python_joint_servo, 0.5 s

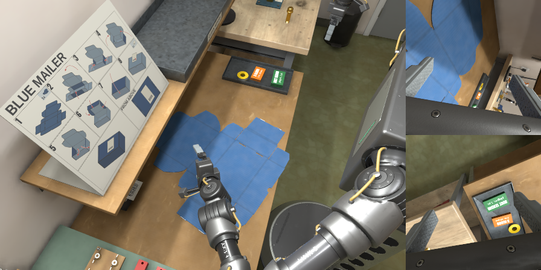R joints -8 121 1 121 -67 22 128, 353 -526 310, 0 0 -100, 0 100 0, 110. L joints 49 62 -73 115 -14 -16 156, 559 231 158, 64 -60 -48, 31 -37 87, 110. Torso joints 766. Base. Camera 269 705 1073, 29 -52 -80, -87 -50 0
right.servo_j([-0.133, 2.114, 0.020, 2.107, -1.169, 0.391, 2.231])
right.gripper.move(0.110)
left.servo_j([0.850, 1.078, -1.280, 2.008, -0.240, -0.274, 2.722])
left.gripper.move(0.110)
torso.move(0.766)
base.move(0.000, 0.000, 0.000)

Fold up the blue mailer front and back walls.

right.servo_j([-0.137, 2.056, -0.027, 2.114, -1.105, 0.382, 2.084])
left.servo_j([0.851, 1.079, -1.279, 2.008, -0.241, -0.273, 2.724])
